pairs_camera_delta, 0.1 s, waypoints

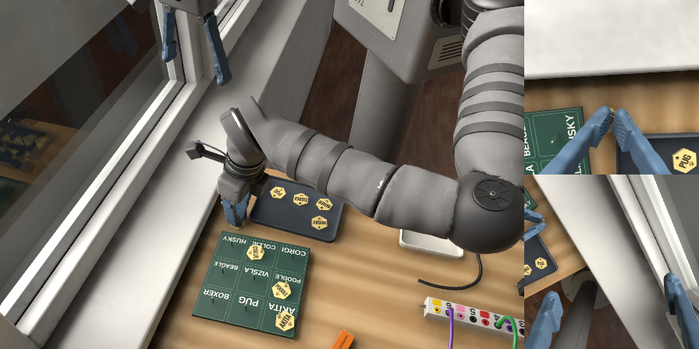R -126 -209 796, 0 68 74, -82 -42 39, 124. L -51 83 829, -13 61 78, 48 -65 59, 4. Camera 1532, 0 -68 -74

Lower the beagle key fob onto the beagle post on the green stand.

R: position x=+0 y=+0 z=+0 | L: position x=-3 y=+4 z=+3 rotation rx=-0.4 ry=-0.1 rz=+0.7 grip=+3
